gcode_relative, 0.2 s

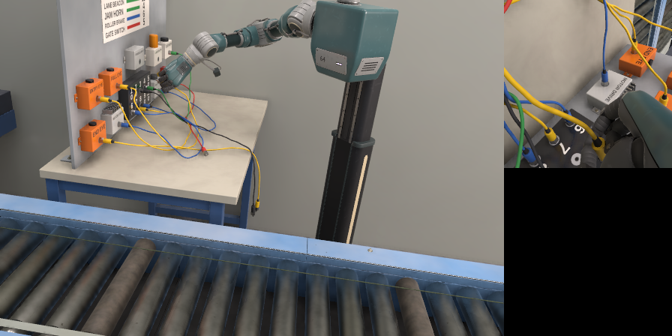R 431 -491 1015, 34 -75 -57, 71 60 -37, 0, tips 18 41 104, 20 51 105, 7 46 62, -10 43 56, -22 42 51. Base. Camera 1139 989 1486, -56 -71 -43, -81 58 9

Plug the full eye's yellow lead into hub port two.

G91 G1 X27.9 Y-15.1 Z-7.1 A1.4 B-1.0 C6.8 S0.0
M100 (thumb) 0.9 1.6 -1.4
M100 (index) 0.8 -1.9 -2.2
